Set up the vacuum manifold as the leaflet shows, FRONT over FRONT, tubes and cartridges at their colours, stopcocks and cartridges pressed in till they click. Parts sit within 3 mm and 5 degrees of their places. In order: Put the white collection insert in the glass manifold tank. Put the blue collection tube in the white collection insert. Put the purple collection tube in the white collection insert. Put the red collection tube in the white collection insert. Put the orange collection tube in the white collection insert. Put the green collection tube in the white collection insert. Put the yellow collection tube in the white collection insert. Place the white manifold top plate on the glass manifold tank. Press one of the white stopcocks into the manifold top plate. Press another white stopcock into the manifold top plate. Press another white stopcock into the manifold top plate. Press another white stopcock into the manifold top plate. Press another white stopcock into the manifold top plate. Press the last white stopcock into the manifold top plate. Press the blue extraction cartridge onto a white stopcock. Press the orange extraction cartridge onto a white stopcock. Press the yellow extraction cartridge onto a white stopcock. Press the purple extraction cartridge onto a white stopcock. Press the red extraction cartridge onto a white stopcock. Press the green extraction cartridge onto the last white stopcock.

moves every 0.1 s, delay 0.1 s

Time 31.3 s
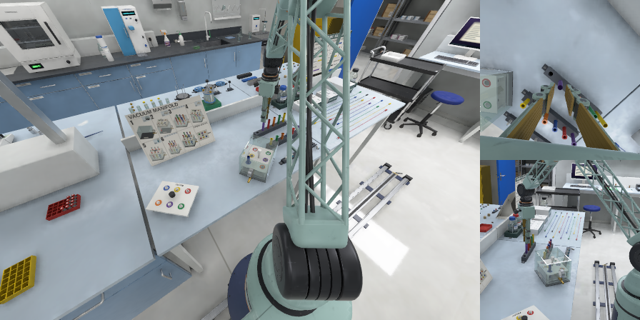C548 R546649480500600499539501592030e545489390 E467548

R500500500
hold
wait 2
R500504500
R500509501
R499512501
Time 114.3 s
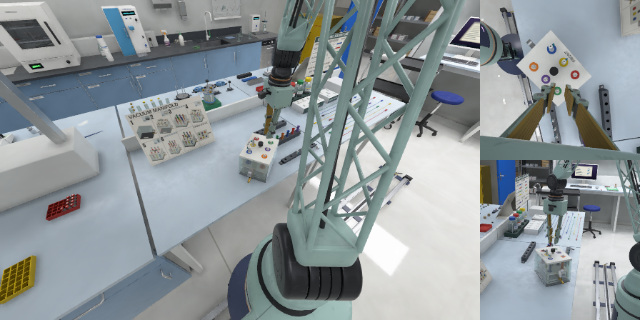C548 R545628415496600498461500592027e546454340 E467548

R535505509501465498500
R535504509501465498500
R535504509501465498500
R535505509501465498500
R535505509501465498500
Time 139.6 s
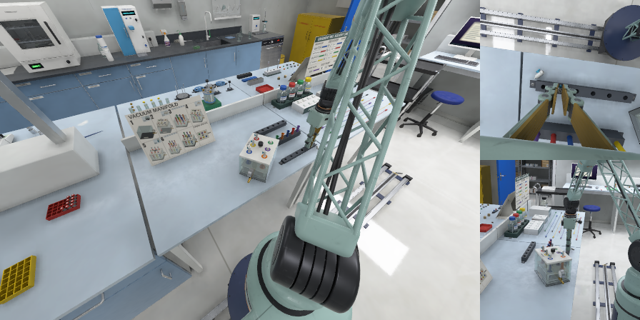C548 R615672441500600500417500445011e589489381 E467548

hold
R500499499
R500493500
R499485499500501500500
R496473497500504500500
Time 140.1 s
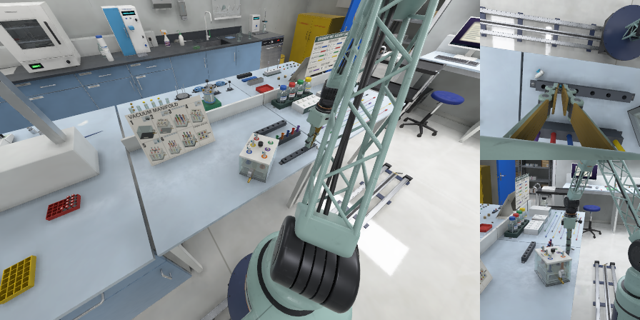C548 R615669441500600500416500445010e588488379 E467548

R491465495500509500500
R481466490499519500500
R472473485498528500500
R466478482498533500500
R463478480498535501500
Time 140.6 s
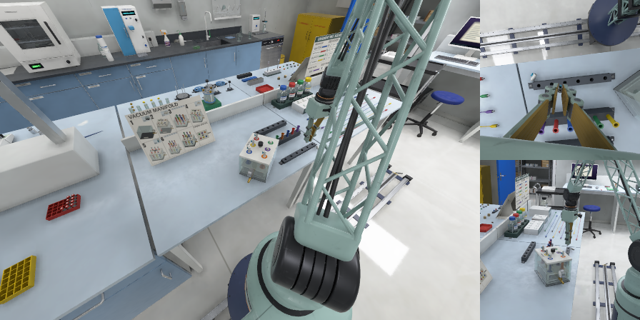C548 R604654435501600500402501479010e579475368 E467548

R462479480498537501500
R462479480498537502500
R462479480498537502500
R463479480498537502500
R463479480498537502500
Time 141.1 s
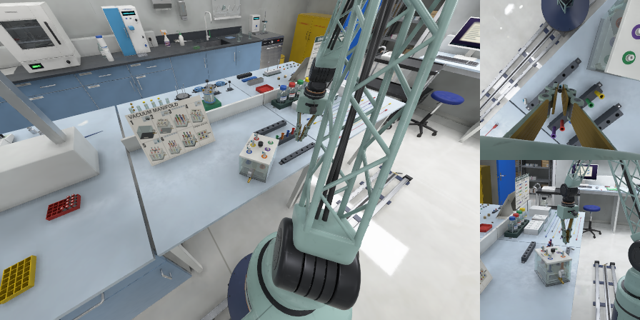C548 R587644426501600500407501538010e568467359 E467548

R463479480498537503500
R462478479498537503500
R462479480498537503500
R462479480498537503500
R463479480499536503500
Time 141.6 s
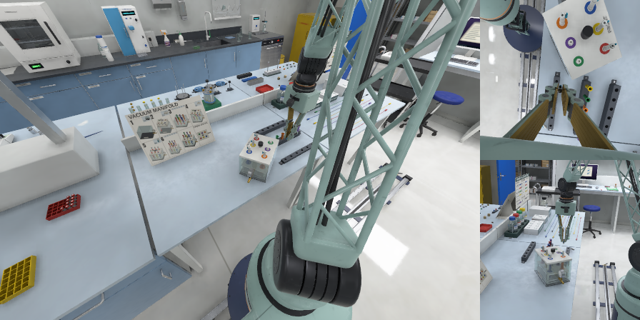C548 R566632415498600499456500590010e555456342 E467548

R463478480499536503500
R463478480499537503500
R463479480499536503500
R465481482499534503500
R471488485499528503500
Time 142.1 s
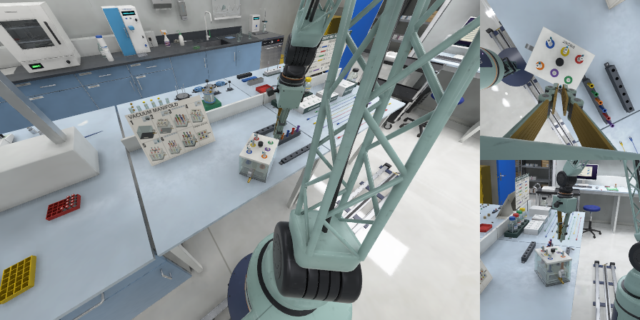C548 R548621405497600502519498598010e546448325 E467548

R479498489499521503500
R488515494499512503500
R494527497499506502500
R498528500
R500519499
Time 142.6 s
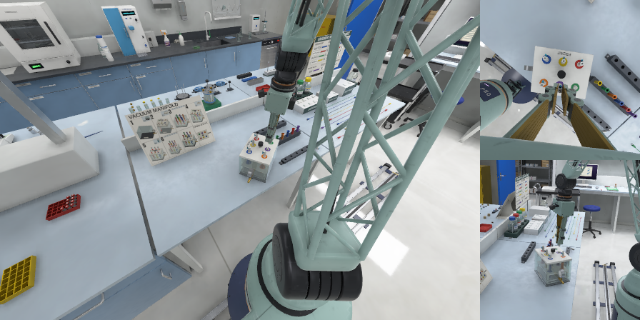C548 R541627401495600502539500592010e544449326 E467548

R500509500
hold
R500500500
hold
hold
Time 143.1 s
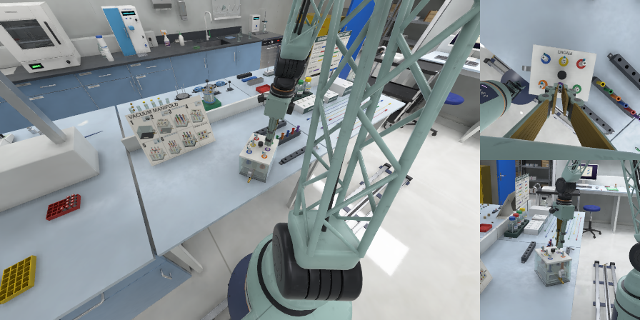C548 R541630401495600502539500592010e545450330 E467548

hold
R500503500499500499500
R500506500
R500508501499500499500
R500508500
R500508500
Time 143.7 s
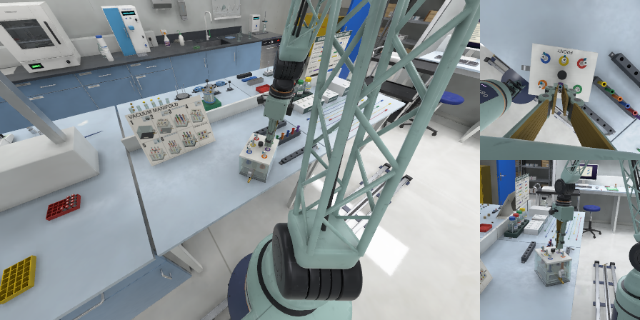C548 R541633402496600501539501592010e544451334 E467548

R500510500
R500509500
R500510500
hold
hold
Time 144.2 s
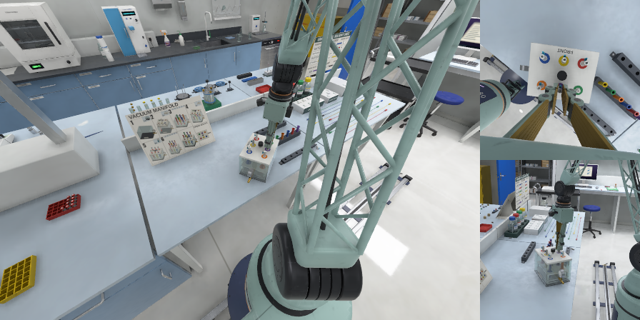C548 R541635402496600501539501592011e544452336 E467548

hold
hold
hold
R500506500
R500503500
R500501500
R500499500
R500498500
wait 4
R500500499
R500501499500500500511
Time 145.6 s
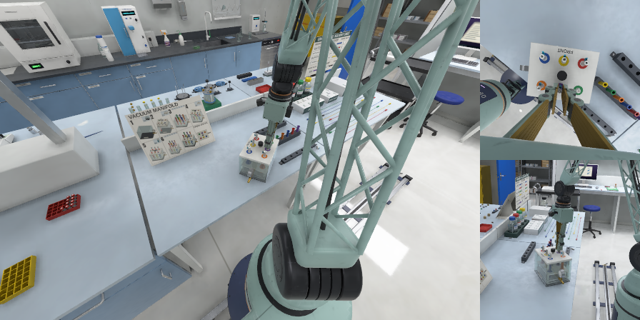C548 R541634402496600501539501592010e544452335 E467548

R500501500
R500501500
hold
R500499500
R500494500
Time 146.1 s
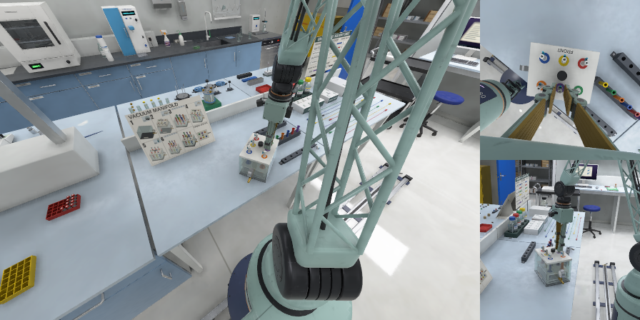C548 R541635402496600501539501592022e544452335 E467548

R500488500
R501482500
R501481500500501500504
R504486502501503502500
R509492503501505504500
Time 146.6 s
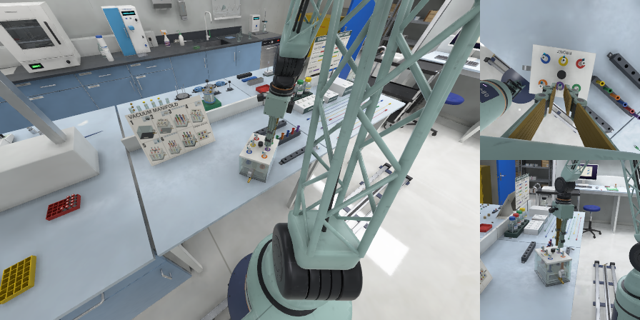C548 R542628402496600502540500592022e545449328 E467548

R516495506502508507500
R521494507503511510500
R527495509503513511500
R530497510504515512500
R531501511504515511500
